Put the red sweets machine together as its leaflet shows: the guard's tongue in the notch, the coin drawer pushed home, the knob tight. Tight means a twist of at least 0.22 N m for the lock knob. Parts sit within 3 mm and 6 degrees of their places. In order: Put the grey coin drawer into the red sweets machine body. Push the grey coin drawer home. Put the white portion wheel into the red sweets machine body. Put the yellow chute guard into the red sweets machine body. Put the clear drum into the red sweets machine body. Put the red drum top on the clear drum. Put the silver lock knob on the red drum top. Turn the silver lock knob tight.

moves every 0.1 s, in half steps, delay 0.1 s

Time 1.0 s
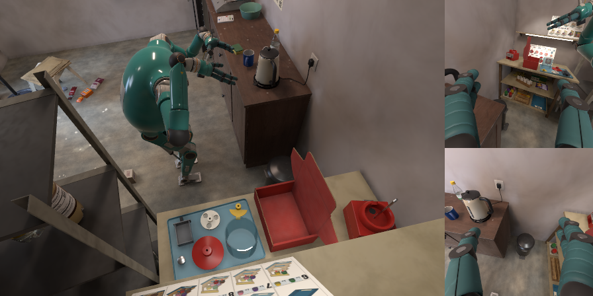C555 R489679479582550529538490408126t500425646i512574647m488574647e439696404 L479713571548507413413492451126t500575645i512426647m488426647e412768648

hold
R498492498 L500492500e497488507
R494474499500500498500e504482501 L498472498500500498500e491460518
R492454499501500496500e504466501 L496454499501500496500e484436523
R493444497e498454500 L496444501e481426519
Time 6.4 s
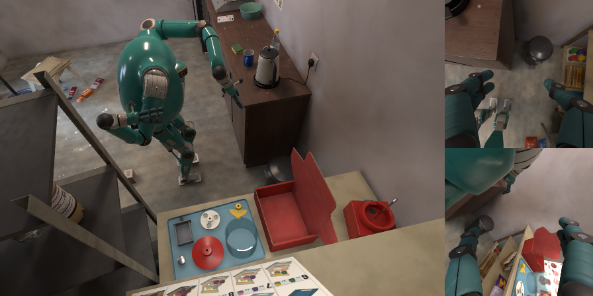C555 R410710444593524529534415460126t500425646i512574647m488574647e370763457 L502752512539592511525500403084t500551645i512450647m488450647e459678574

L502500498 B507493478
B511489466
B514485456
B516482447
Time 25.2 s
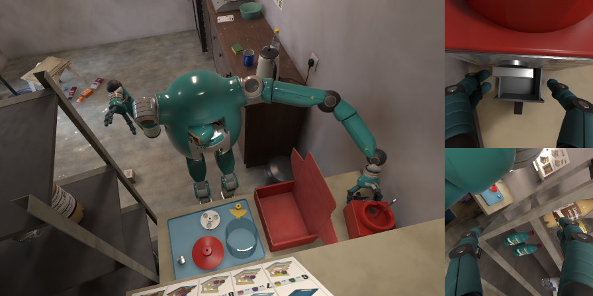C555 R368710430530524408461415465126t500425646i512574647m488574647e380763470 L638776364496591458400499507095t500557645i512444647m488445647e595688438

L501504557500502498500
L501504565
L498506563500500498500e506472548
L485506553
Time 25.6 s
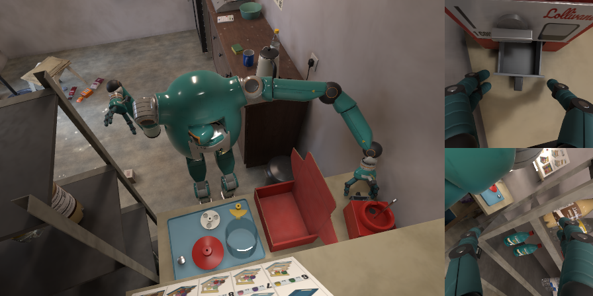C555 R368710430530524408461415465126t500425646i512574647m488574647e380763470 L638777376496591458400500508095t500557645i512444647m488445647e598684448

L468504538
L455506522
L447506511
L452506504
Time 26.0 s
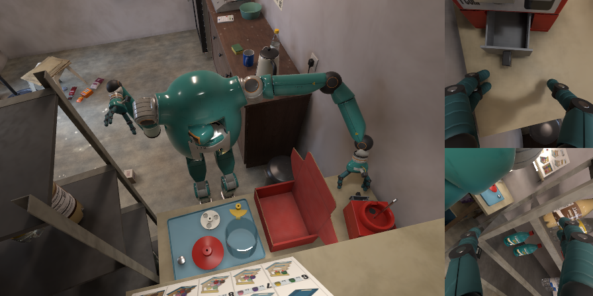C555 R368710430530524408461415465126t500425646i512574647m488574647e380763470 L632778385497591458400500507095t500557645i512444647m488445647e598679456

L468502501
L484502501
hold
hold
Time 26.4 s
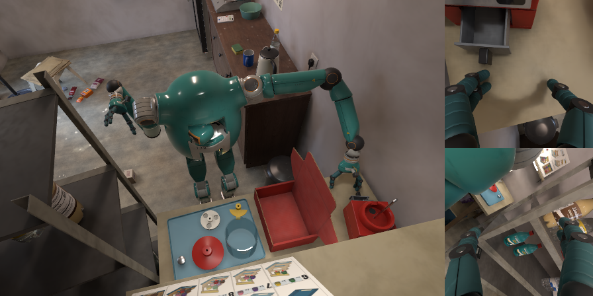C555 R368710430530524408461415465126t500425646i512574647m488574647e380763470 L624779385497591458400500507095t500557645i512444647m488445647e598676459

hold
L501500492
L499500484
L499498470
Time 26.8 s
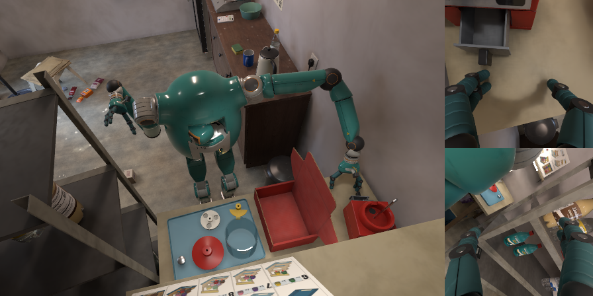C555 R368710430530524408461415465126t500425646i512574647m488574647e380763470 L624779384497591458400500507095t500557645i512444647m488445647e598677458

L497498460
L496498454
L497498456
L496498466
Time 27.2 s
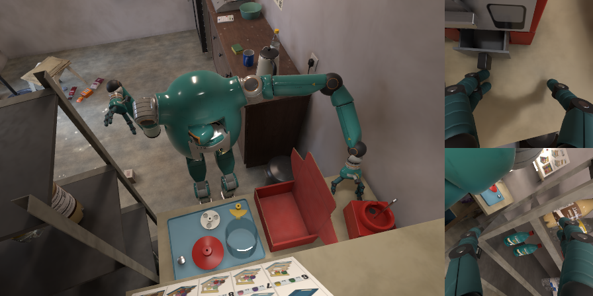C555 R368710430530524408461415465126t500425646i512574647m488574647e380763470 L624778376497591458400500507095t500557645i512444647m488445647e598678453

L498500476
hold
hold
L500500500
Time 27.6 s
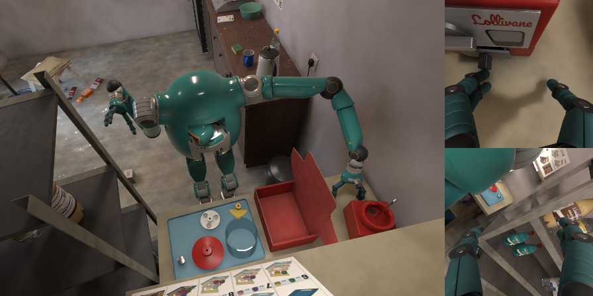C555 R368710430530524408461415465126t500425646i512574647m488574647e380763470 L624778372497591458400500507096t500557645i512444647m488445647e597680448

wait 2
L500500498
L499500494
L499500492
L498500490
L498500490
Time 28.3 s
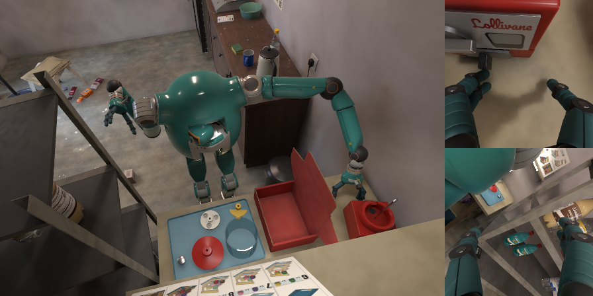C555 R368710430530524408461415465126t500425646i512574647m488574647e380763470 L624778371497591458400500507096t500557645i512444647m488445647e597680448

L500500500500500500500
hold
hold
hold
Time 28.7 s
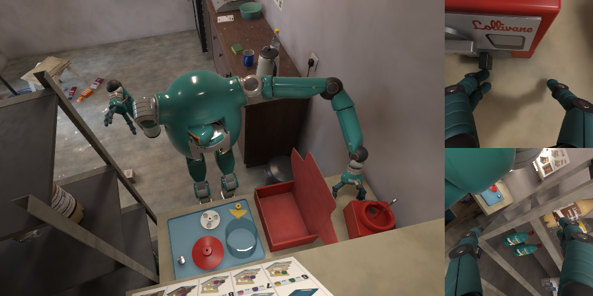C555 R368710430530524408461415465126t500425646i512574647m488574647e380763470 L624778370497591458400500506096t500557645i512444647m488445647e597680447

hold
Li500501500
hold
L501494506500502500500
L501486516
L503474532
L504464546
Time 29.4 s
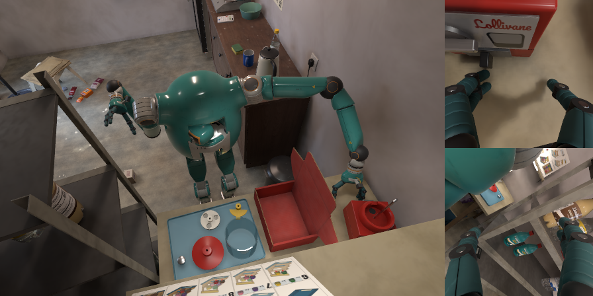C555 R368710430530524408461415465126t500425646i512574647m488574647e380763470 L624777372497591458400500507095t500557645i512444647m488445647e597679449

L504466546
L502476534
L501486518
hold
